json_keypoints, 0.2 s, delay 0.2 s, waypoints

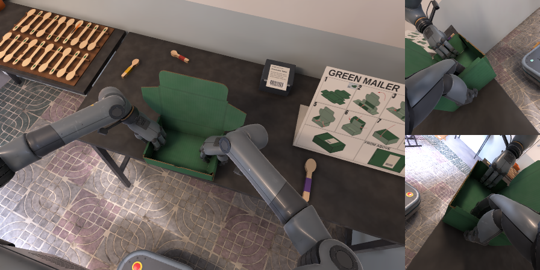R 559 -111 812, -1 -6 -100, 4 100 -6, 27, tips 17 25 124, 25 68 124, 6 69 125, -15 69 121. L 548 120 806, 2 -1 -100, 5 100 -1, 3, tips 17 -43 121, 25 -63 123, 6 -62 123, -14 -60 120. Base. Camera 210 -183 1659, 45 15 -88, 32 -95 0
{"right": {"points": [560.0, -104.4, 931.4, 558.4, -134.7, 812.9, 560.4, -87.7, 810.2], "thumb": [16.8, 24.7, 123.8], "index": [25.5, 68.1, 124.2], "middle": [5.6, 68.7, 124.8], "ring": [-14.5, 68.5, 121.1]}, "left": {"points": [546.6, 120.4, 926.5, 549.0, 131.3, 806.4, 547.9, 108.1, 806.6], "thumb": [17.1, -42.8, 120.5], "index": [25.0, -63.1, 123.3], "middle": [5.6, -61.8, 123.3], "ring": [-13.8, -60.4, 120.0]}, "base": [0.0, 0.0, 0.000]}

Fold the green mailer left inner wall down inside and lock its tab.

{"right": {"points": [570.2, -106.0, 932.2, 570.3, -134.5, 813.7, 570.3, -92.3, 811.1], "thumb": [16.7, 24.9, 123.9], "index": [24.4, 62.2, 125.0], "middle": [5.6, 67.7, 124.8], "ring": [-14.1, 67.4, 120.7]}, "left": {"points": [546.8, 120.5, 926.4, 549.2, 129.8, 806.3, 548.2, 109.9, 806.4], "thumb": [21.2, -69.0, 107.3], "index": [23.0, -43.1, 116.3], "middle": [5.6, -52.1, 120.1], "ring": [-13.9, -57.5, 119.1]}}
